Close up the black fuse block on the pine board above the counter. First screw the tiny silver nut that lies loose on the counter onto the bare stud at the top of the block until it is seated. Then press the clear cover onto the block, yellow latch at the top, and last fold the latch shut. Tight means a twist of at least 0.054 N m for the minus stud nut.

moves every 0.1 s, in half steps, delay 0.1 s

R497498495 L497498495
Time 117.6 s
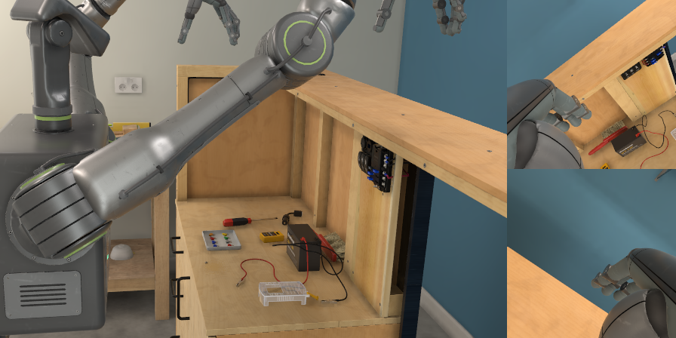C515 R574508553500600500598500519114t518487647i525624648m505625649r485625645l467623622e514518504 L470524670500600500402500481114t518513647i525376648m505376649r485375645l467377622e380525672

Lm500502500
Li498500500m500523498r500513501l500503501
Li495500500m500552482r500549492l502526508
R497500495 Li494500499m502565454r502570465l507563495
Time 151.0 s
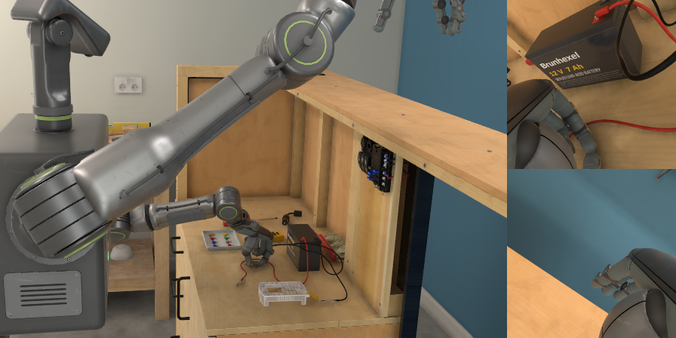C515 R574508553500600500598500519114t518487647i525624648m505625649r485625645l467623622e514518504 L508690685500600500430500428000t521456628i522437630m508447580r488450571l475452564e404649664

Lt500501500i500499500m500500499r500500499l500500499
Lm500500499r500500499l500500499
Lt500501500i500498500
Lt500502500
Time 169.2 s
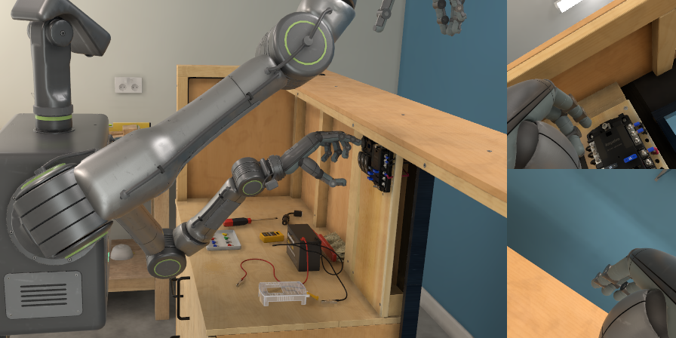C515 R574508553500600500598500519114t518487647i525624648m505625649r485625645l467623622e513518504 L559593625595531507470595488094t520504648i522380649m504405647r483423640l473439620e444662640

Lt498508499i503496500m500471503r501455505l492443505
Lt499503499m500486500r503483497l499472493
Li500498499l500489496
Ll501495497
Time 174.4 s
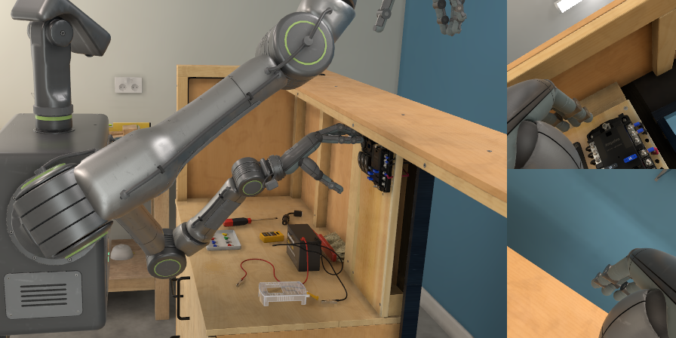C515 R574508553500600500598500519114t518487647i525624648m505625649r485625645l467623622e513518504 L559593625595531507470595488114t518513647i525381650m505376649r485375644l467377622e444662640

L543498509
L545500508
L534512504
L524526492
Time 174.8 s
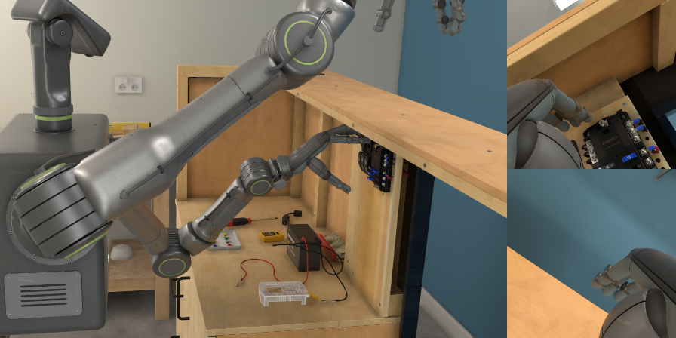C515 R574508553500600500598500519114t518487647i525624648m505625649r485625645l467623622e513518504 L566593627595531507470595488114t518513647i525381650m505376649r485375644l467377622e449661638

L516524464
L513514433
L517506412i502496499
L517498401502502500500
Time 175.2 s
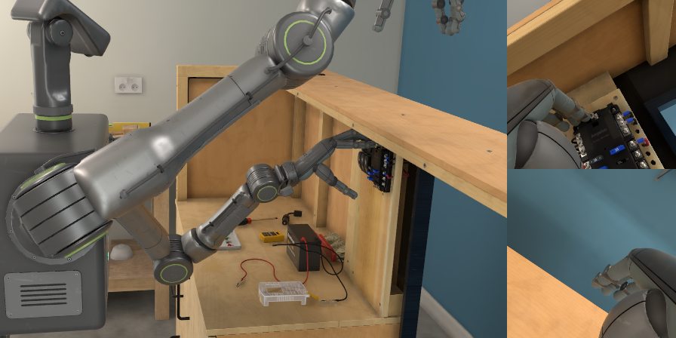C515 R573507554500600500598500519114t518487647i525624648m505625649r485625645l467623622e513518505 L568597623595530508471595487114t518513647i517374647m504373648r485375644l467377622e452666627

L506480428i506503502
R502500488 L486460477m504509502
R494498499 L473462550i500501500m501502500r503505502
L471480599
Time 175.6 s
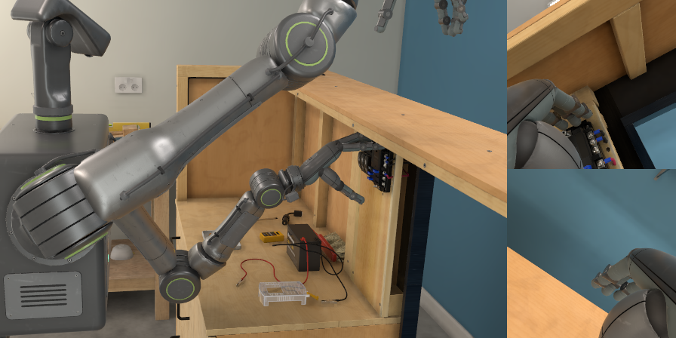C515 R575508551500600500598500518114t518487647i525624648m505625649r485625645l467623622e514518504 L570593612595530507471595488114t518513647i526375648m505376649r485374644l467377622e456666622

R488498508 L486512595i499500500
L503536555m500499500
R499500492 L516534491
L521520439
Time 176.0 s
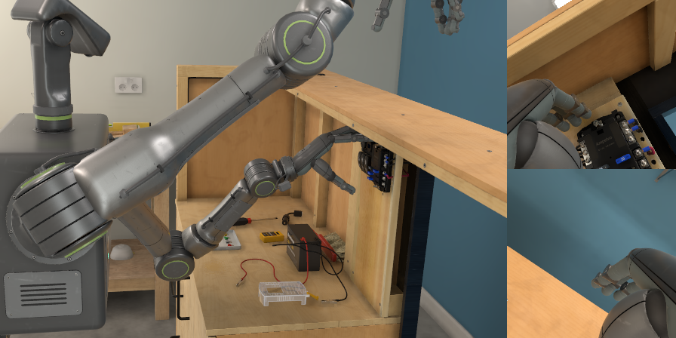C515 R573508554500600499598500519114t518487647i525624648m505625649r485625645l467623622e514518504 L568595627595531507470595488114t518513647i525375648m505376649r485375645l467377622e449663635

L520504408
R497500493 L516498405i503505502m500503501
L498478439
L482460485m502507501
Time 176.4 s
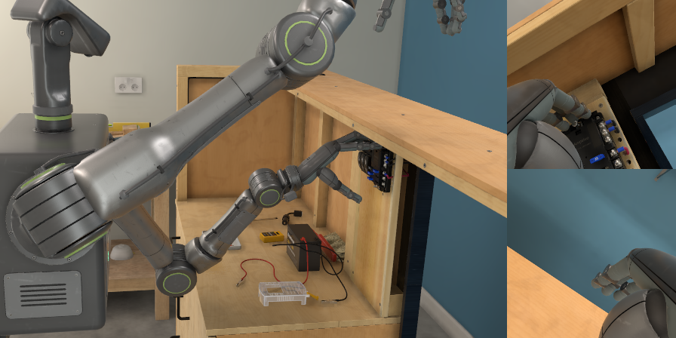C515 R574508552500600500598500519114t518487647i525624648m505625649r485625645l467623622e514518504 L571596615595530508471595488114t518513647i525376648m504373648r482370643l467377622e456668618

L472462548r503506502
L474478593m501500500
L489512589m499499500r499500500
R496498497 L505536554r499499500
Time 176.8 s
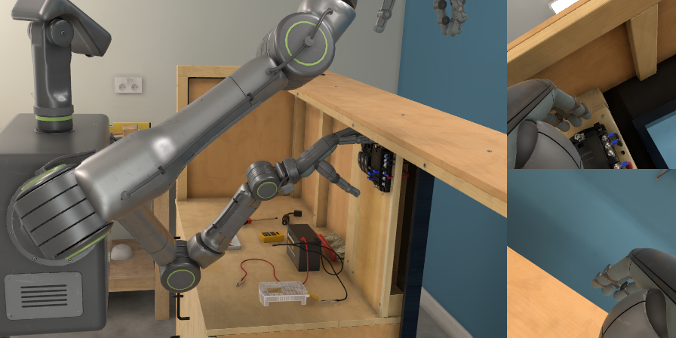C515 R574508553500600500598500519114t518487647i525624648m505625649r485625645l467623622e513518504 L567592622595531507470595489114t518513647i525376648m506376649r486375645l467377622e451662635

L516536491
L520520441
L519504410
R497500491 L516498403m501503501
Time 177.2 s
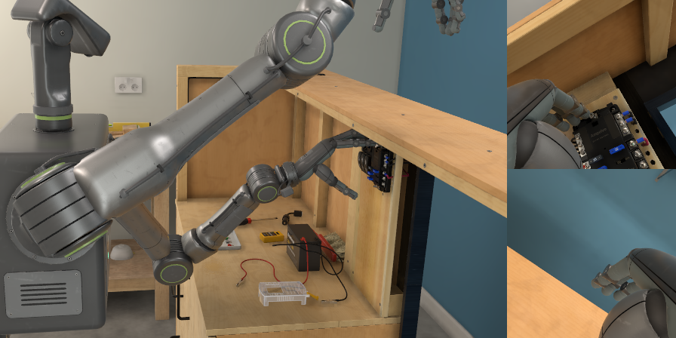C515 R574508553500600500598500519114t518487647i525624648m505625649r485625645l467623622e514518504 L569596622595529507471595488114t518513647i524371646m504373648r485374645l467377622e452666626

L501478437m503504501r501502500
L482460485m503508502
L471462550r503507501
L472478595m499500500
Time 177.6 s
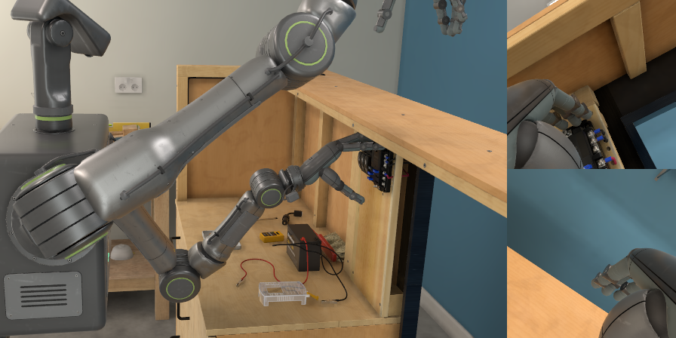C515 R574508552500600500598500519114t518487647i525624648m505625649r485625645l467623622e513518504 L570594613595530507471595488114t518513647i525376648m505376649r485374644l467377622e456666623

L487512589m499499500r500500501
R494498497 L505536552r500499500
L516536489
L520520441
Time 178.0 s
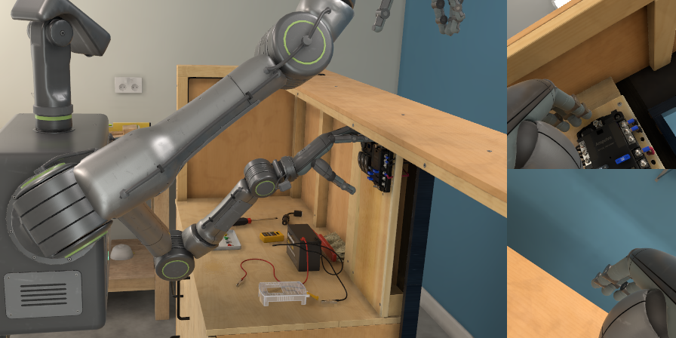C515 R573508554500600500598500519114t518487647i525624648m505625649r485625645l467623622e513518504 L568595627595531507470595489114t518513647i525376648m505376649r485375645l467377622e449663635

L519506410
L518500406m501503500
R498500498 L501478437
L482460485m503509501
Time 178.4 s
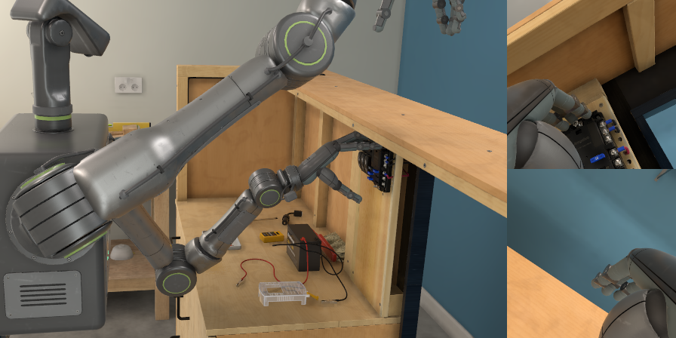C515 R574508552500600500598500519114t518487647i525624648m505625649r485625645l467623622e514518504 L571597615595529508471595488114t518513647i525376648m504372648r483370643l467377622e456668618

L472462548m501504501r503506502
L474478593m500500501
L489510589m499498500
R494498497 L505536552r500499500
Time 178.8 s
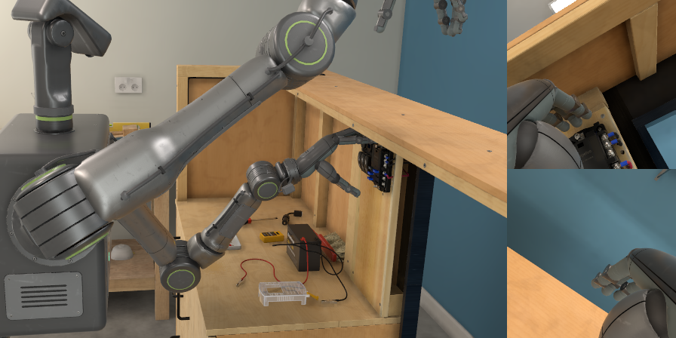C515 R574508553500600500598500519114t518487647i525624648m505625649r485625645l467623622e513518504 L568592622595530507470595489114t518513647i525376648m505376650r485375645l467377622e451662635

L516536491r500499500
L520520441
L519504410
L516498403m501503501
